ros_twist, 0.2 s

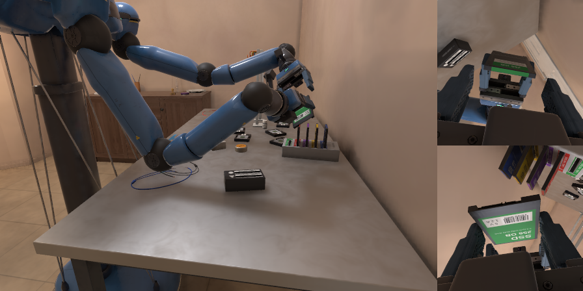R 664 -240 189, 74 59 -31, -63 48 -61, 69. L 685 -164 229, -8 -81 -58, 64 -49 60, 86. Base. Camera 340 -980 349, 9 94 -32, 99 -11 -3

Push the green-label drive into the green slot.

right_twist: {linear: {x: 0.000, y: 0.000, z: 0.000}, angular: {x: 0.00, y: 0.00, z: 0.00}}
right_gripper: {position: 0.059}
left_twist: {linear: {x: -0.008, y: -0.033, z: -0.017}, angular: {x: -0.04, y: 0.01, z: 0.00}}
left_gripper: {position: 0.086}
cmd_vel: {linear: {x: 0.000, y: 0.000}, angular: {z: 0.00}}
